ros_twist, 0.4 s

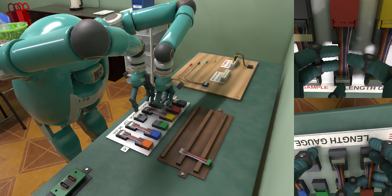R 328 106 27, 11 -4 -99, -2 100 -4, 77, tips 0 -47 146, 12 46 147, -12 48 146. L 398 156 11, 0 0 -100, 3 -100 0, 8, tips 0 13 129, 12 -12 130, -12 -12 131. Base. Camera 804 -480 532, -52 67 -54, 81 59 -4

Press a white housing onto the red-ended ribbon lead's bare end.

right_twist: {linear: {x: 0.025, y: 0.000, z: 0.002}, angular: {x: 0.00, y: 0.00, z: 0.00}}
right_gripper: {position: 0.075}
right_thumb: {thumb_x: 0.000, thumb_y: 0.000, thumb_z: 0.000}
right_index: {index_x: 0.000, index_y: 0.000, index_z: 0.000}
right_middle: {middle_x: 0.000, middle_y: -0.005, middle_z: 0.002}
left_twist: {linear: {x: 0.001, y: -0.001, z: -0.005}, angular: {x: 0.00, y: 0.00, z: 0.00}}
left_gripper: {position: 0.000}
left_thumb: {thumb_x: 0.000, thumb_y: 0.000, thumb_z: 0.000}
left_index: {index_x: 0.000, index_y: 0.000, index_z: 0.000}
left_middle: {middle_x: 0.000, middle_y: 0.000, middle_z: 0.000}
cmd_vel: {linear: {x: -0.001, y: 0.000}, angular: {z: 0.001}}
